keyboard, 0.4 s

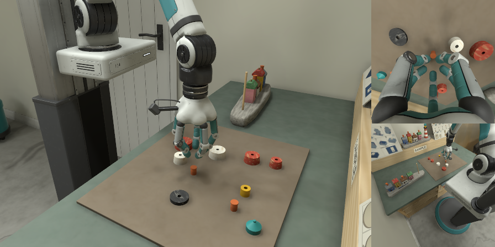R 24 385 628, 0 100 0, 73 0 68, 30, tips 0 -23 146, 21 -7 146, 14 18 146, -13 18 147, -22 -7 146. Base. Camera 1292, 0 44 90, 100 -1 0

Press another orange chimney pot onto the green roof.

> f26 i1
